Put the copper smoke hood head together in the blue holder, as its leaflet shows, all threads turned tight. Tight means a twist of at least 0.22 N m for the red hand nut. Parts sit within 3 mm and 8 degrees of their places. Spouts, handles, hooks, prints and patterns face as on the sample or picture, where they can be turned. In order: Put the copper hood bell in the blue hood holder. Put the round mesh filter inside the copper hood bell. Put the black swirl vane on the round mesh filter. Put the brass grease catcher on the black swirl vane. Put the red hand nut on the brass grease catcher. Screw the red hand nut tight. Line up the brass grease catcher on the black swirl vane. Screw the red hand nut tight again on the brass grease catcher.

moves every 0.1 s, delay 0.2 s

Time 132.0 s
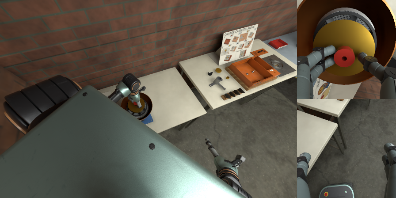C561 R589652258542570558577506437126t500425645i512574647m488574647e514611164 L477671333500600500567499426040t500529645i512472647m488472646e422623277

L500499501500443501500
L500499501500443501500
L500499500500451500500
L500500500500462500500
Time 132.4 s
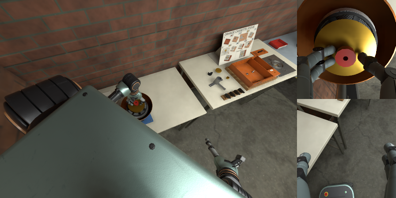C561 R589652258542570558577506437126t500425645i512574647m488574647e514611164 L477671334500600500600500502040t500529645i512472647m488472646e422623277

L500500500500478500500
hold
L500499499
hold
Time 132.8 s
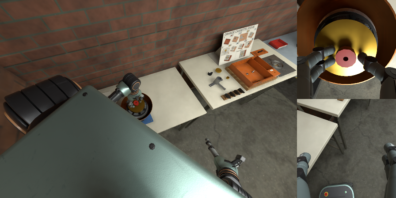C561 R589652258542570558577506437126t500425645i512574647m488574647e514611164 L477672334500600500583500555040t500529645i512472647m488472646e422623278

Lt500496500i500504500m500504500
L500499499500501500500t500488500i500512500m500512500
L500499499500503500500t500488500i500512500
L500499499500505500500t500499500i500500499m500500499
L500500499500510500500t500492496i500505497m500503498
